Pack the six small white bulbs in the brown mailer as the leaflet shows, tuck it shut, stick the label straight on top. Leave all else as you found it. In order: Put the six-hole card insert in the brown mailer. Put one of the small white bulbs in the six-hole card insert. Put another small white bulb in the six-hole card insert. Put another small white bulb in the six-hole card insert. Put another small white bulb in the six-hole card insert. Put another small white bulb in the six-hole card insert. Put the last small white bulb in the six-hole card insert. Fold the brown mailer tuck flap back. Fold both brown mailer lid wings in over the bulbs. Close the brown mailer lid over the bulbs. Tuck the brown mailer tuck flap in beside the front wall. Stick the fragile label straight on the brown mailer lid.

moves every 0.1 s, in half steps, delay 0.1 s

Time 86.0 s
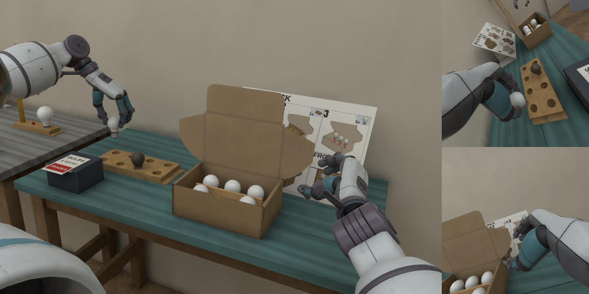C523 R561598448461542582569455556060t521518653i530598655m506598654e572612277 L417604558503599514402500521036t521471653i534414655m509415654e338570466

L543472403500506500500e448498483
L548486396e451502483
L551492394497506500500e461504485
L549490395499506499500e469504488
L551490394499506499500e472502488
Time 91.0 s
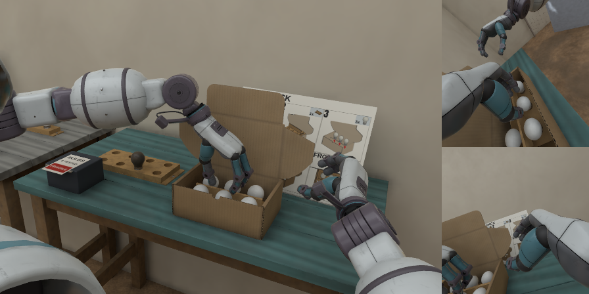C523 R561598448461542582569455556060t521518653i530598655m506598654e572613277 L508612469506599513409500541041t521474653i534412654m509414654e372574471

L496414501492478494500e489460500
L496436507489468491500m500499500
L496454510489464491500
L497456511489464491500
L500458508489464491500
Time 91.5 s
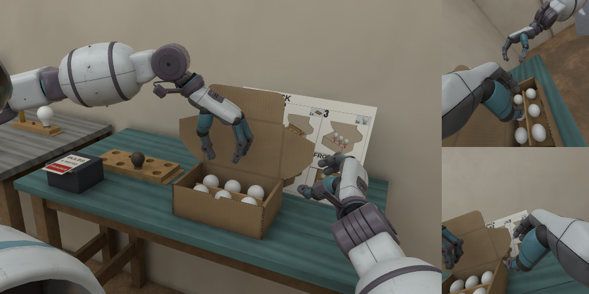C523 R561598448461542582569455556060t521518653i530598655m506598654e572613277 L508594470509599507402508517041t521473653i534412654m509412654e369565471

L498456507488464490500
L497458508488464490500e477472497
L496458510489464491500e477474497
L497458508489464491500e483476497
L497460508489464491500e483480497
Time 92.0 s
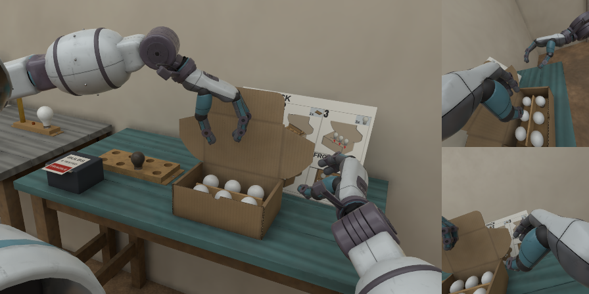C523 R561598448461542582569455556060t521518653i530598655m506598654e572613277 L507582472516599500403516484041t521473653i534412654m509412654e363559470

L497456508490464490500e485474495
L496456507490462490500
L497458506489462491500
L498460507489464491500
L497458508489464491500
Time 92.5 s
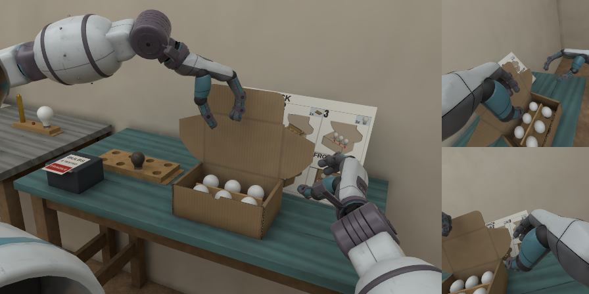C523 R561598448461542582569455556060t521518653i530598655m506598654e572612277 L507571474525597496415520451041t521473653i534412654m509412654e360553469

L497458508489464491500
Re501500501 L497456506489464491500e503470494
L497458506489464491500
L497458506489464491500
L498458507489464491500
